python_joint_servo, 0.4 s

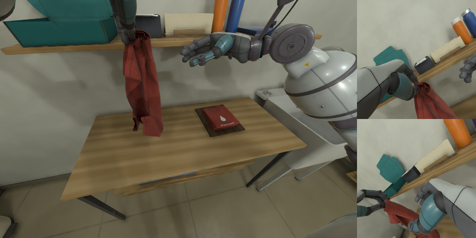R joints 61 64 -8 130 -87 49 -104, 599 -170 480, 0 95 -31, 100 0 1, 60, tips 22 18 153, 30 98 154, 6 99 155. L joints 137 34 -73 131 51 -104 86, 618 -3 538, 51 -1 -86, -86 0 -51, 0, tips 23 -65 149, 30 -84 154, 6 -56 151. Torso joints 434. Base. Camera 217 -23 593, 71 -20 -68, -27 -96 0
right.servo_j([1.067, 1.121, -0.145, 2.267, -1.521, 0.852, -1.811])
right.gripper.move(0.060)
right.move_thumb(0.022, 0.018, 0.153)
right.move_index(0.030, 0.098, 0.154)
right.move_middle(0.006, 0.099, 0.155)
left.servo_j([2.385, 0.592, -1.278, 2.282, 0.891, -1.814, 1.497])
left.gripper.move(0.000)
left.move_thumb(0.023, -0.065, 0.149)
left.move_index(0.030, -0.084, 0.154)
left.move_middle(0.006, -0.056, 0.151)
torso.move(0.434)
base.move(0.000, 0.000, 0.000)

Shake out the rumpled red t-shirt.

right.servo_j([1.029, 1.044, -0.127, 2.317, -1.599, 0.725, -1.648])
right.move_index(0.030, 0.098, 0.155)
left.move_thumb(0.025, -0.080, 0.141)
left.move_index(0.030, -0.070, 0.150)
left.move_middle(0.007, -0.053, 0.149)
